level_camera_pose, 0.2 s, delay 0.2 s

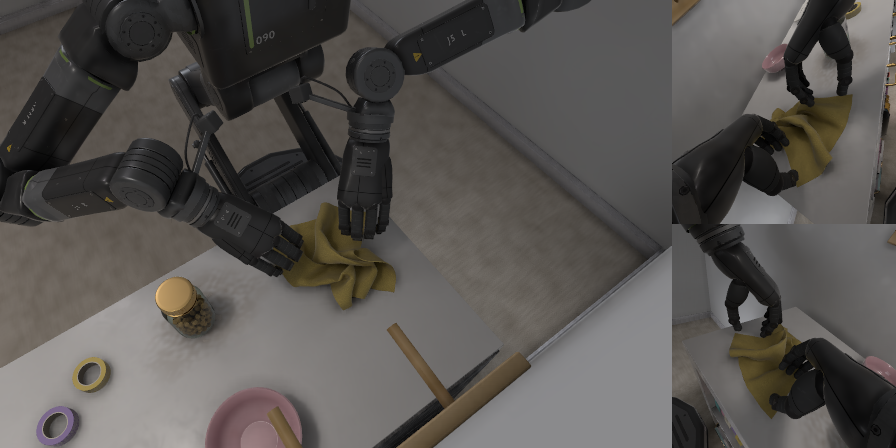R -108 618 350, 22 95 21, 86 -9 -50, 38, tips 15 20 125, 21 74 125, 4 74 126, -12 74 122, -28 75 109. L 9 617 393, 0 100 -1, 14 1 99, 38, tips 15 -20 124, 21 -73 125, 4 -73 125, -12 -74 122, -27 -76 109. Camera 660, -3 85 52, 100 3 0
R473654337522595521586491450038t500500500i500500500m500500500r500500500l500500500 L502654348500600499514501599038t500500500i500500500m500500500r500500500l500500500

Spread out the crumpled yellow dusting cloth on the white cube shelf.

R473662337522595521586491450038 L502663348500600500514500599038
